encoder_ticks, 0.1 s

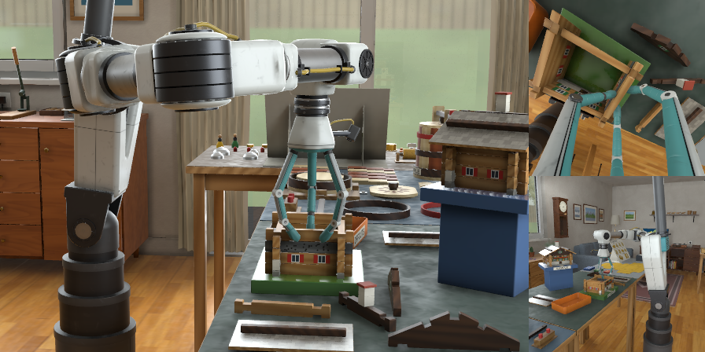R joints 106 60 -95 119 -86 91 -29, 434 -204 97, 0 -1 -100, -4 -100 1, 26, tips 0 -7 201, 22 14 200, -22 14 200. Torso joints 250. Base. Camera 432 -1606 425, -5 99 -16, 100 6 1
3254,2732,967,3405,1073,3078,1722,26,0,-7,201,22,14,200,-22,14,200,250,0,0,2048

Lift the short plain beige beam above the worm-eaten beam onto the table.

3255,2732,966,3405,1073,3078,1722,12,0,2,198,20,8,199,-18,8,199,250,0,0,2048
